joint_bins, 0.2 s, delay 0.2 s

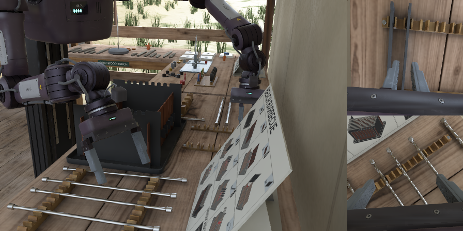R joints 3 4 10 106 -25 -79 23, 553 -284 102, 49 -6 -87, -12 -99 0, 110. L joints 88 29 -120 61 -49 20 -117, 619 206 61, 9 -22 -97, -92 -40 1, 21. Torso joints 783. Base. Camera 1006 -745 457, -54 77 -34, 81 58 2

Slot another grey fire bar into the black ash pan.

128 128 128 128 128 128 128 255 126 126 128 125 129 129 128 0 128 128 128 128
